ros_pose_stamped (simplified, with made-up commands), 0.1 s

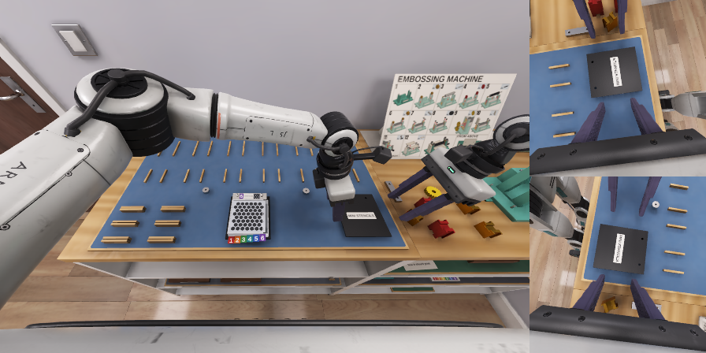R 404 -383 918, 0 30 -95, 100 0 0, 60. L 403 -197 916, 0 -29 -96, -100 0 0, 60. Base. Head 0 50. Camera 147 0 1355, 64 0 -77, 0 -100 0
right_pose: {position: {x: 0.4042, y: -0.3833, z: 0.9180}, orientation: {x: -0.698, y: -0.700, z: -0.108, w: 0.105}}
right_gripper: {position: 0.0605}
left_pose: {position: {x: 0.4032, y: -0.1975, z: 0.9164}, orientation: {x: 0.701, y: -0.699, z: 0.104, w: 0.103}}
left_gripper: {position: 0.0597}
base: {forward: 0.0000, left: 0.0000, turn_left: 0.000}
head: {pan: -0.001, tilt: 0.874}

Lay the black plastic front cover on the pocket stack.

right_pose: {position: {x: 0.4042, y: -0.3823, z: 0.9140}, orientation: {x: -0.698, y: -0.700, z: -0.108, w: 0.105}}
left_pose: {position: {x: 0.4032, y: -0.1985, z: 0.9124}, orientation: {x: 0.701, y: -0.699, z: 0.104, w: 0.102}}
base: {forward: -0.0001, left: 0.0000, turn_left: 0.000}
head: {pan: 0.002, tilt: 0.873}
